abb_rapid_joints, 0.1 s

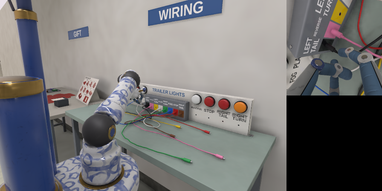R joints -17 64 51 54 -87 68 -97, 713 331 84, 65 -16 -75, -72 19 -67, 25, tips 0 26 111, 15 9 147, -15 9 147. Torso joints 500. Base. Camera -279 -465 426, 76 61 -22, 62 -78 -1
MoveAbsJ [-16.7,63.6,50.8,53.8,-87.3,68.4,-96.8], vmax, fine, tool0;
g_MoveTo 24.7;
Set_thumb [0.0,25.8,110.6];
Set_index [15.3,8.8,146.6];
Set_middle [-15.2,8.8,146.6];
Set_torso [500.2];
Set_base [0.0,0.0,0.0];

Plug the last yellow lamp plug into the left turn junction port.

MoveAbsJ [-16.9,60.7,49.6,55.7,-84.8,75.4,-89.6], vmax, fine, tool0;
g_MoveTo 24.4;
Set_thumb [0.0,25.7,110.6];
Set_index [15.4,8.3,146.7];
Set_middle [-15.4,8.6,146.4];
